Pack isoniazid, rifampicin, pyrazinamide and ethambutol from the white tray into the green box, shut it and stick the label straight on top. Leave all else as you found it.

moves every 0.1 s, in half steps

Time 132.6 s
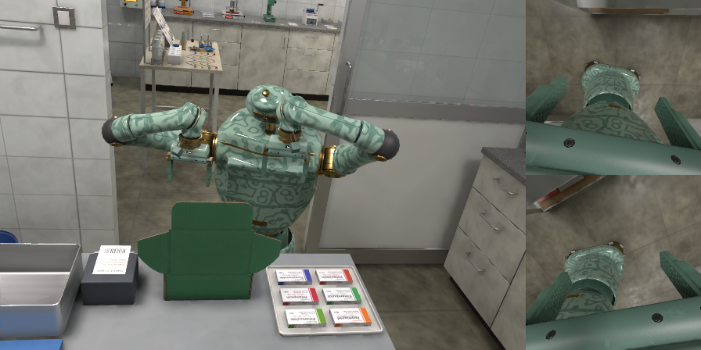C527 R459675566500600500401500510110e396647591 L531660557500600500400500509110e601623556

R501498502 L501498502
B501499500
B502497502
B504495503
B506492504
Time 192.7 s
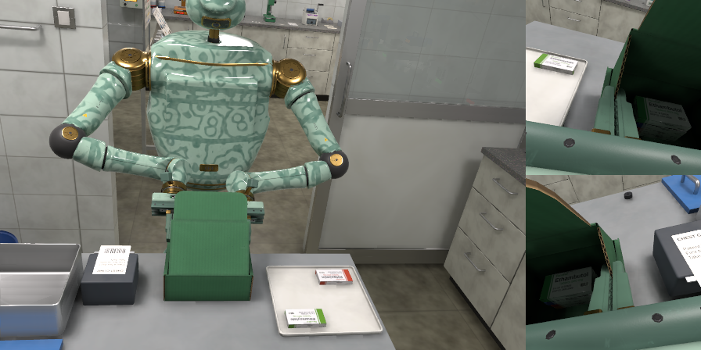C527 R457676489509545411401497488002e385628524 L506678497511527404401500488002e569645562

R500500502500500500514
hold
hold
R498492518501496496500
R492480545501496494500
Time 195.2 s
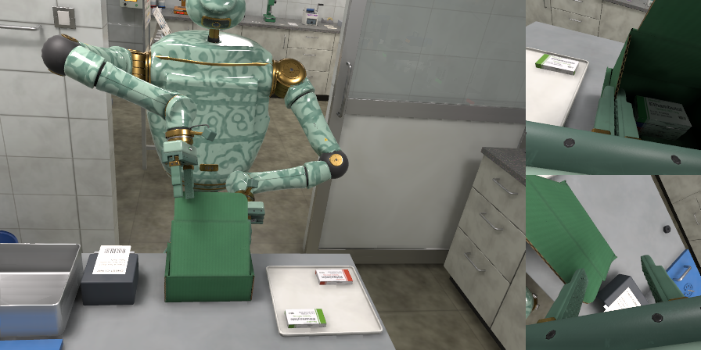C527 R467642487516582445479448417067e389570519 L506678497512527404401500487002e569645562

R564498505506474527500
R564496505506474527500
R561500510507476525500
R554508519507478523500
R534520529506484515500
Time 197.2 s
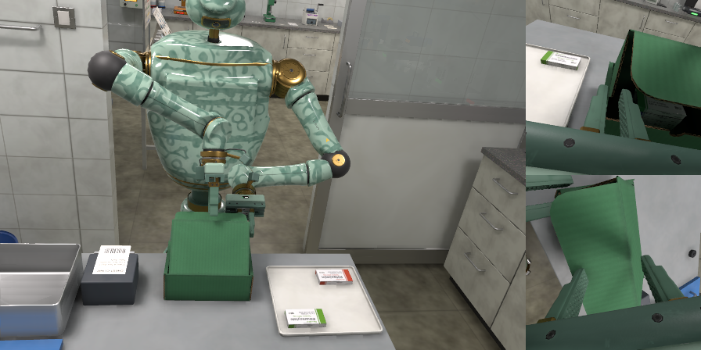C527 R483660498506588454512453412067e416576515 L506676503510529405401501489016e571646565

R500500500 L532494516512530489500e571426496
L533498509514534488500e571418500
L528498502514534488500e562418502
L520500499515534490500e552420501
L513500494515534490500e540424499
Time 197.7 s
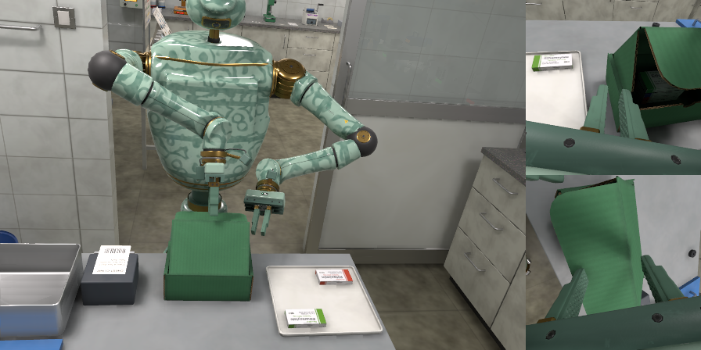C527 R483660498506588454512453412067e416576515 L514676506484542411403511523016e588626565

L510502489514536490500e530428500
L506502487514536490500
L504502486516534488500
L502502486516534488500
L502502488514534490500
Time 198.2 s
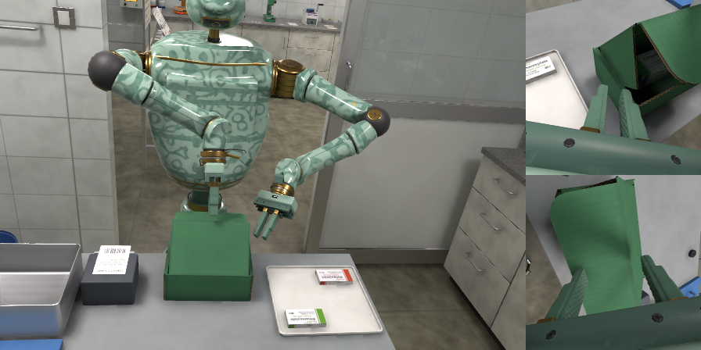C527 R483660498506588454512453412067e416576515 L515677502464554424415515550016e593609564

L502502488514534490500e501452490
L500504488516534488540e494446481
L496504487515534490540e480440467
L494504487515534490540
L494504485516534488518
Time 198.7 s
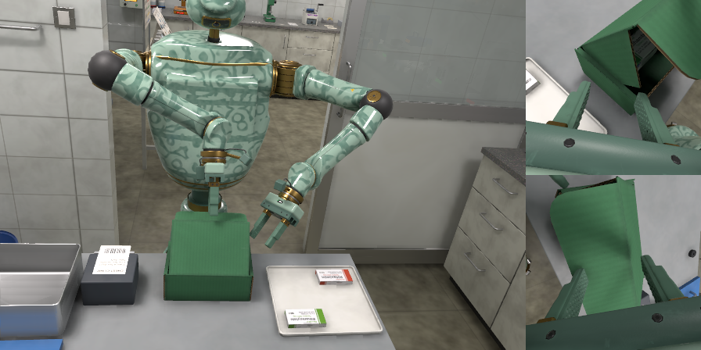C527 R483659498506588454512453412067e416576515 L515679499449568448439513578064e590594558

L492504485514534488500
L490504486514532490500
L489504488513528492500
Re500498500 L493504489511524491500e462482471
L493506489512526489500e465494475
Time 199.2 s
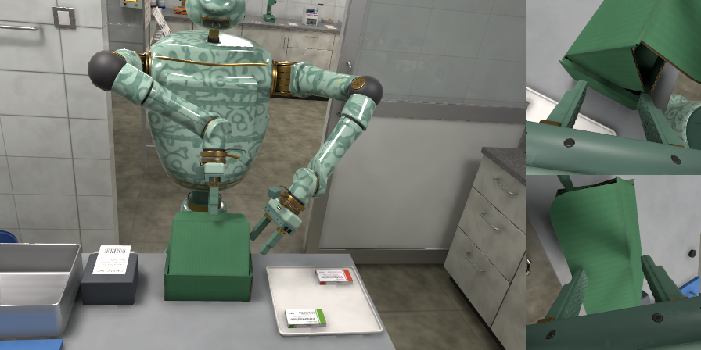C527 R482660498506588454512453412067e416576515 L513680495444578471463508593064e577583547

L496508487514530488500e461498473
L492506485514532488500e459504472
L492508487514532490500e463514475
L495502491509520493500e478512485
Le491508493
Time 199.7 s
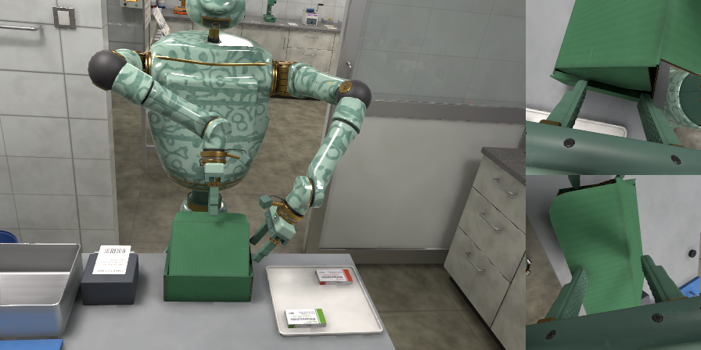C527 R483660498506588454512453412067e416575515 L512682492446584493486500599064e569585540

L500498500500502500500
L498498500
hold
hold
hold
L499508492500502500500
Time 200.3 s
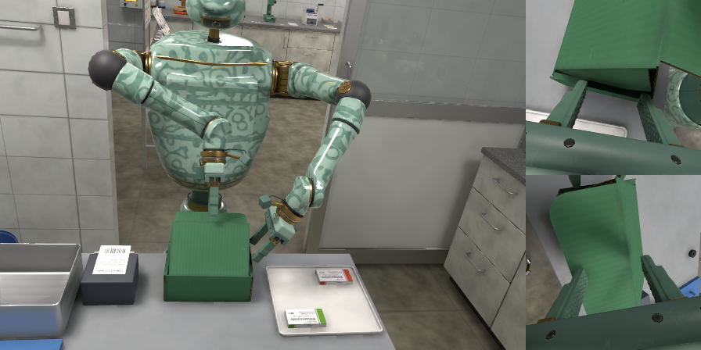C527 R483660498506588454512453412067e416575515 L511682491446584493487500599064e568585540

L498518484500504500500e497534494
L496522483500504500500e499538496
L497520490e497530495
L495518495500502500500e496524497
L494518499e496522497
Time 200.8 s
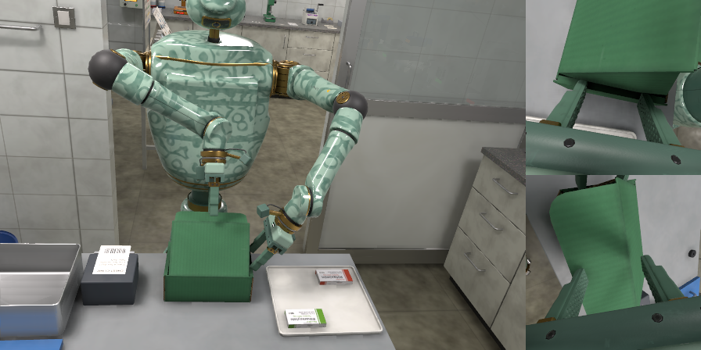C527 R483659498506588454512453412067e416575515 L511686488446584495490500600064e567592539

L498518500
L498518500
hold
hold
R504520486508502501500
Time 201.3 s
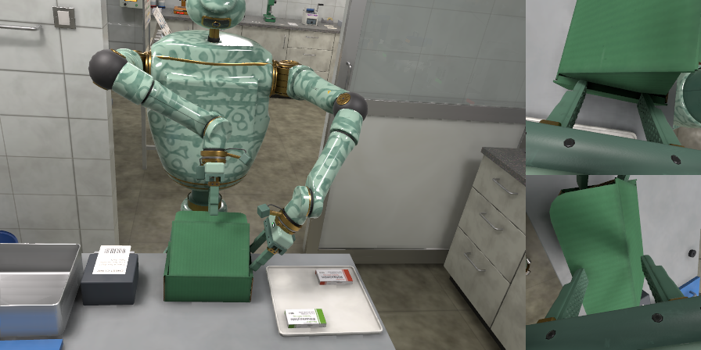C527 R483660498506589454512454412067e416575515 L510686488445583495490500600064e568593539

R507538477514506502500 L498520498
R510546471518506500500 Le496514497
R508544471520504501500
R506544471520502501500
R506540473520500501500
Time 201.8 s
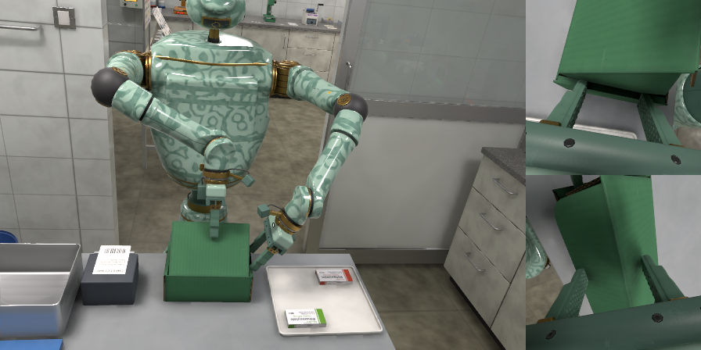C527 R484671492502596471509471405067e418585513 L510686488445583495490500600064e568594540

R503538478516500500500
R502534482512500500500
R501534490510500499500
R500532498
R498526512502500500500
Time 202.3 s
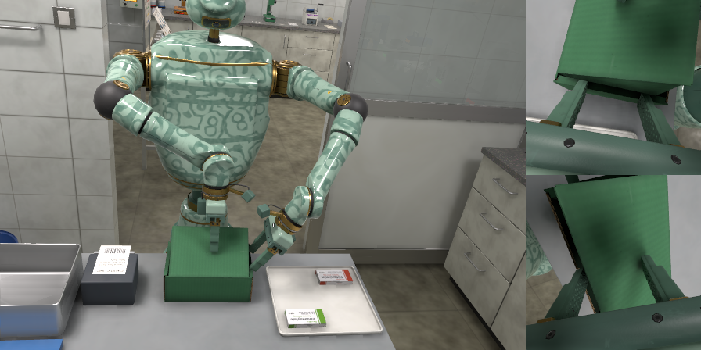C527 R484678490502598480509479403068e419593513 L510686488445583495490500600063e568594540

R497518520498500500500
R496514528498500500500
R496510532498500500500
R496516530
R497524524498500500500 L498516500
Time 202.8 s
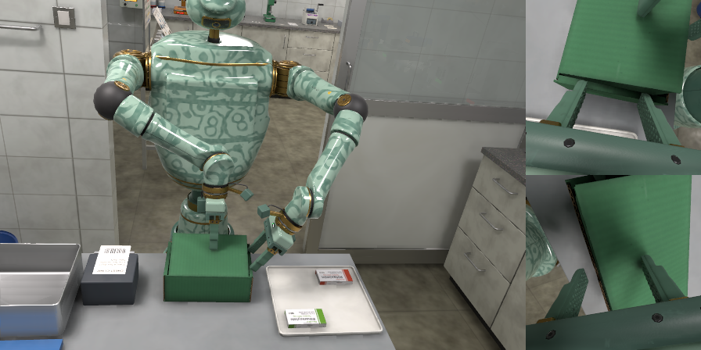C527 R484681497502597477509477403067e419594513 L510686488445583495491500600064e568594539

R498530516496500499500 L500504500e504502503
R499532510496500499500 L504490501e511496508
R499530506494500499500 L508476501e517492510
R499526506492500499500 L510468503e518486513
R499518506 L506480503e511492508
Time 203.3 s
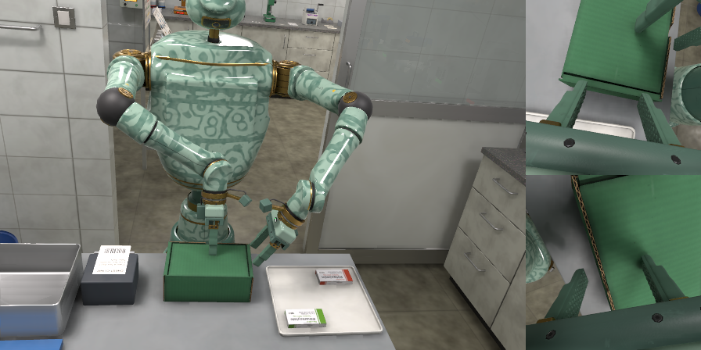C527 R483688498503595469509469405068e420597513 L512681488446584495490500600064e572593541

L502492500e504496503
Le500500500
hold
R497508508 L500496500
R492488517504500501500 L506476497
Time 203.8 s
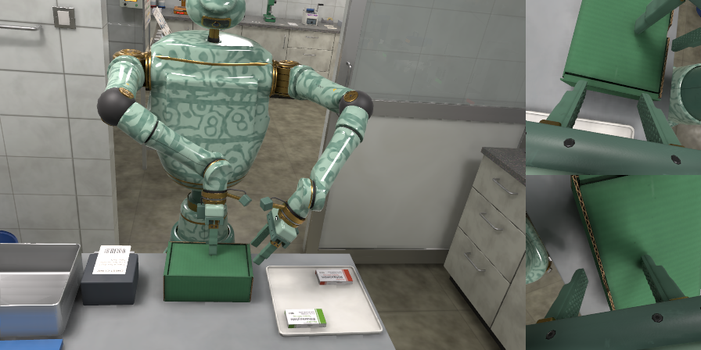C527 R483688499503595468509468406068e421597513 L512681488446584495490500600064e572592542

R479464523498500500467 L513452492498500498500e518482513
R453456520480500499500 L510440483499500490500e500466502
R427466516462500497500 L499446476502500482460e473458488
R416474511452500496500 L482466467504500474460e447468473
R414478507450500493500e444524498 L473490464502500468460e430484464
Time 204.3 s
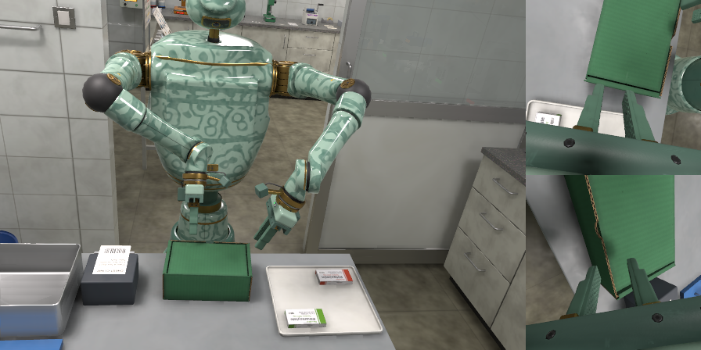C527 R468679503506582444509443418035e413589512 L512669482459591496491500600024e568584540

R417478505448498493500e419570501 L471498462502500468475e422492463
R415480503448500495500e402598511 L472500468502498472500e427500470
R412482496446500495500e393606528 L482500481500498482500e456502484
R410486494446500495500e385604547
R408488492446500495500e385590559
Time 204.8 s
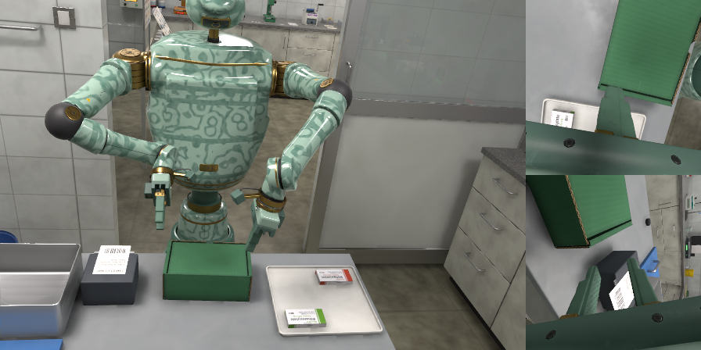C527 R445675503511549413505413452035e387611517 L508669476474597497490500599000e555584534

R405490489446502495500e392570568
R403490489444502494500e403552572
R406490493446500495500e415538573
R418492497454498496500e431528565
R434494497464498497500e448520554
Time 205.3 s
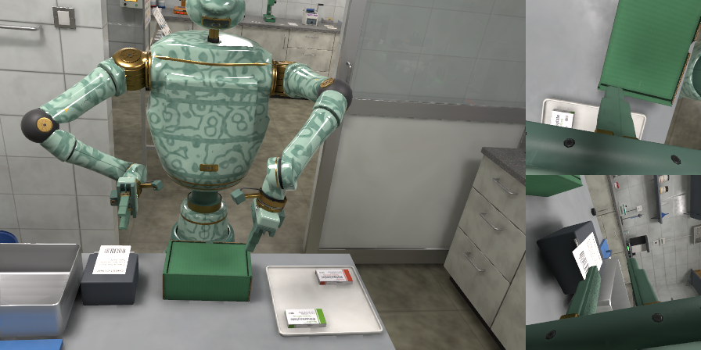C527 R422673501513507401500400493035e363624535 L507669476474597497490501599000e555584534

R462496499478500499500e471512532
L500498500
hold
hold
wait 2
R500500500
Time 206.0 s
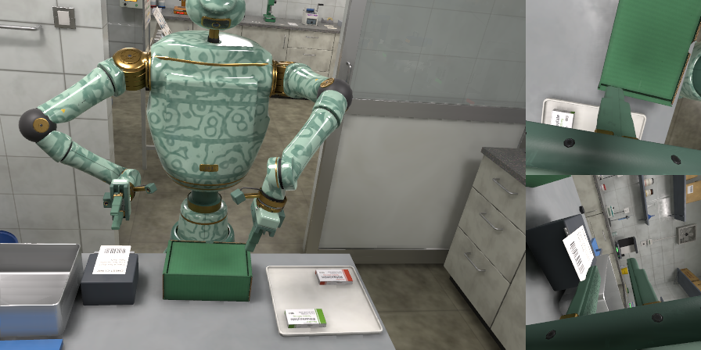C527 R419672501513500401500400500035e359625539 L507669476474597497490501599000e555584534

R500500498
hold
hold
hold
R502524500e503520510
R503550496e506538519
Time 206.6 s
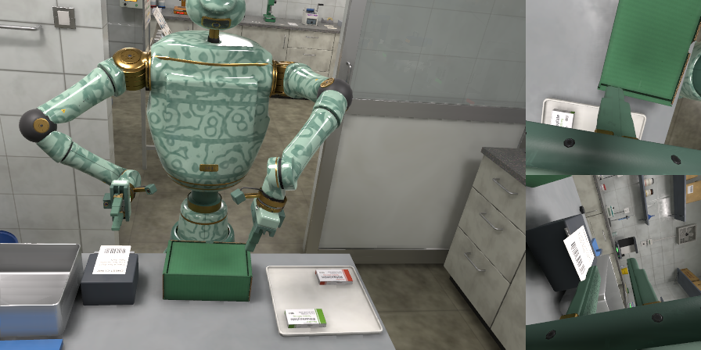C527 R419674501513500401500400500035e360627540 L507669476474597497490501599000e555584534

R503562492e514546518
R504560488
R505542478
R506520469
R505506464
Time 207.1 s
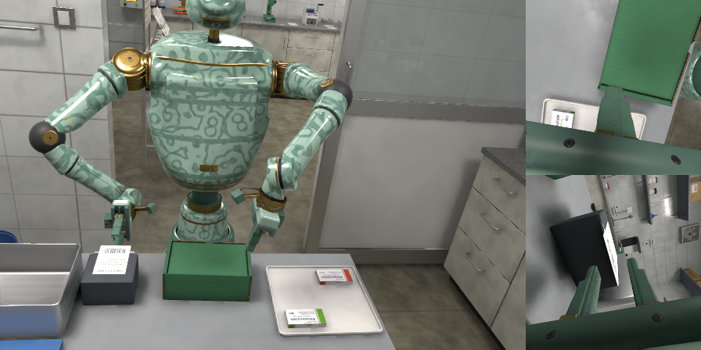C527 R420687495513500401500400500035e364634541 L507669476474597497490501599000e555584534

R504500468
R503498480
hold
hold
R500500502500500500466
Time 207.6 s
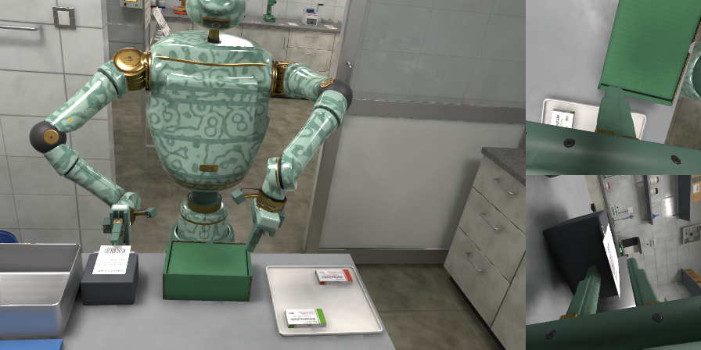C527 R421687491513500401500400500035e365633539 L507669476474597497490501599000e555584534

hold
hold
hold
R500496500
R500476500
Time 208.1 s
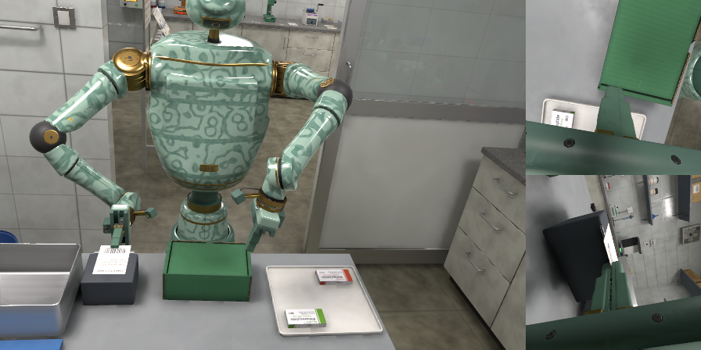C527 R421687491513500401501400500000e365633539 L507669476474597497490501599000e555584534

R500454502
R500448502
R500450502
R500468500
hold
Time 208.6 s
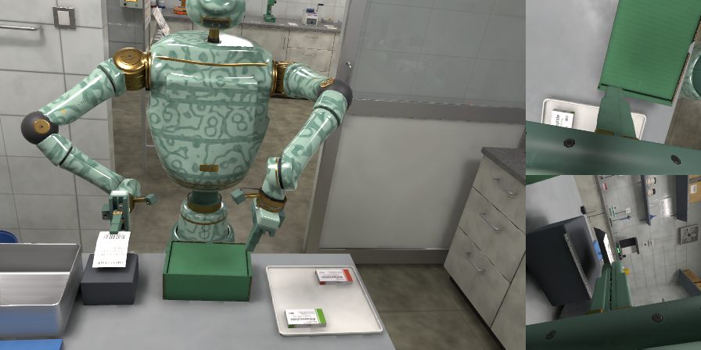C527 R421676491512501401500400500000e360627540 L507669476474597497490501599000e555584534

hold
hold
R526494502
R554488503
R578486507
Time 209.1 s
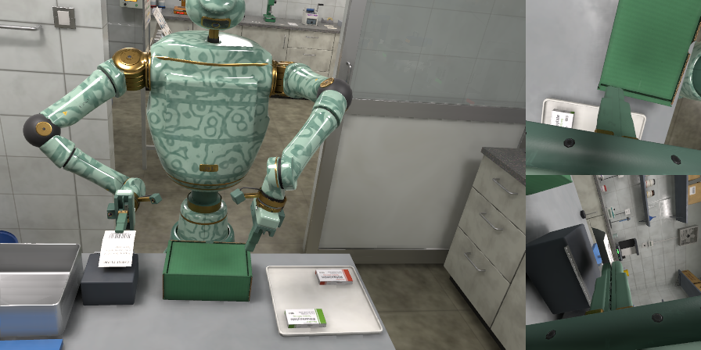C527 R426675491512500401500400500000e363629538 L507669476474597497490501599000e555584534

R592486508502500500500
R598490509506500501500e565538479
R598494507510502501500e574536478
R598496507510502499500e577536482
R598498507510502499500e580536489 L496500501
